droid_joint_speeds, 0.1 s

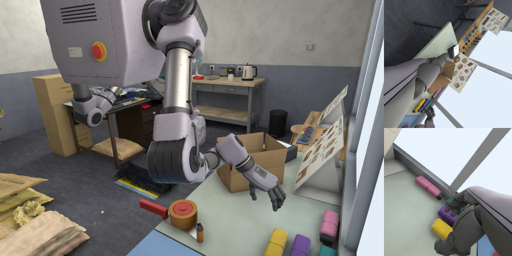R joints -41 12 111 -34 -74 109, 169 -440 137, 7 -7 -99, 1 -100 7, 59, tips 15 10 124, 24 83 125, 5 84 125, -14 84 121, -36 84 110. L joints 9 14 122 80 -85 109, 461 82 469, -6 -96 26, -42 26 87, 29, tips 55 -104 74, 30 -143 97, 5 -153 102, -20 -147 95, -44 -122 85. Torso joints 590. Base. Camera -518 -530 646, 83 44 -35, 46 -89 -3

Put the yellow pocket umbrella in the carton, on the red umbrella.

[-0.46, 0.06, 0.01, -0.11, 0.14, 0.55, 0.39, 0.000, 0.000, 0.000, 0.000, 0.000, 0.000, 0.000, 0.000, 0.000, 0.000, 0.000, 0.000, 0.000, 0.000, 0.000, 0.02, -0.01, -0.01, 0.00, 0.00, 0.00, 0.70, 0.000, 0.000, 0.000, 0.000, 0.000, 0.000, 0.000, 0.000, 0.000, 0.000, 0.000, 0.000, 0.000, 0.000, 0.000, 0.000, 0.000, 0.000, 0.00]
